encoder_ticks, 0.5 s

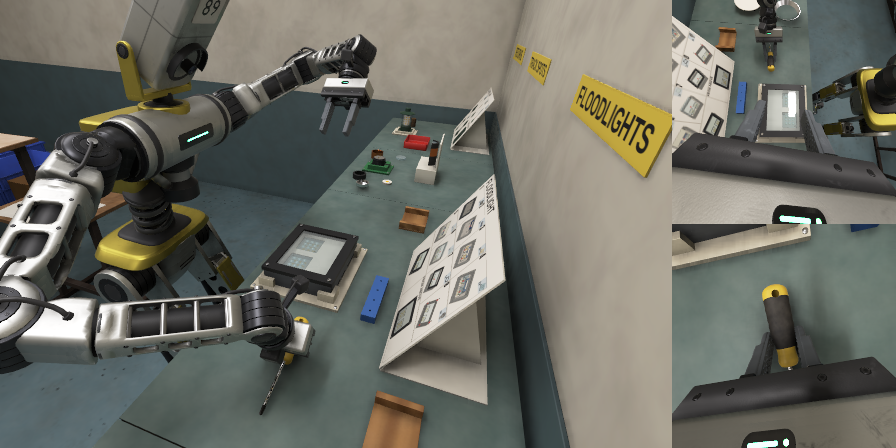R joints 56 62 -72 100 -80 65 -63, 416 -218 16, -2 50 -87, 100 3 0, 31. L joints 126 57 -104 103 -34 74 -60, 388 133 347, -8 -68 -73, -97 21 -9, 50. Torso joints 379. Base. Camera 613 -647 566, -23 83 -50, 96 28 4
2687,2758,1225,3189,1135,2783,1332,31,3486,2699,860,3222,1661,2890,1369,50,379,0,0,2048

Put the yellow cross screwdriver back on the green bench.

2691,2760,1227,3193,1136,2788,1335,46,3486,2699,860,3223,1661,2890,1369,50,379,0,0,2048
